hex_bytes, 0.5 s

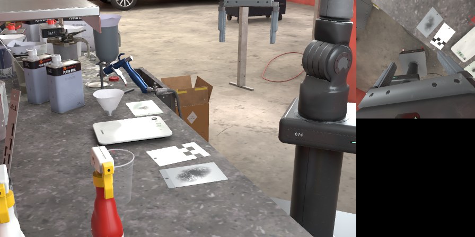R 163 210 1094, -3 99 -16, -95 2 30, 110. Camera 538, 0 36 93, 100 1 0

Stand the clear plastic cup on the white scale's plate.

9009138CB7DA85284E000
